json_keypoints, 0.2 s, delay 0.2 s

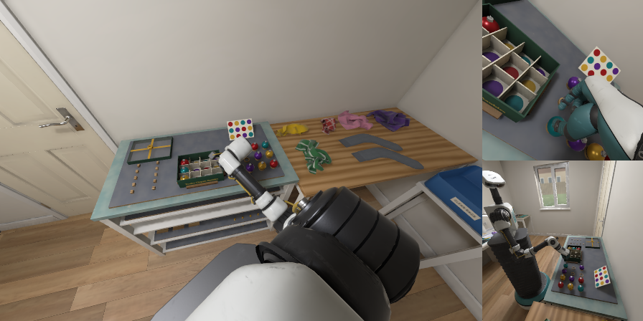R 467 -368 102, 0 0 -100, 90 -43 0, 8, tips 15 31 124, 15 63 125, 6 43 74, -10 41 66, -21 39 59. Base. Head -42 49. Camera 49 -57 717, 49 -44 -75, -67 -74 0
{"arm": {"points": [467.3, -367.9, 222.0, 455.0, -361.7, 102.0, 479.9, -373.5, 102.1], "thumb": [14.7, 30.8, 124.1], "index": [15.5, 63.5, 125.5], "middle": [6.2, 43.3, 74.1], "ring": [-10.2, 40.5, 65.7], "little": [-20.9, 38.8, 58.7]}, "base": [0.0, 0.0, 0.000], "head": [-0.732, 0.851]}

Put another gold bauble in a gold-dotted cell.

{"arm": {"points": [415.6, -460.2, 221.3, 405.1, -450.9, 101.3, 425.9, -469.2, 101.3], "thumb": [14.9, 30.8, 124.2], "index": [15.4, 63.3, 125.4], "middle": [6.6, 43.7, 73.5], "ring": [-10.2, 40.5, 65.6], "little": [-20.5, 38.6, 58.6]}, "base": [0.1, 0.0, 0.000]}
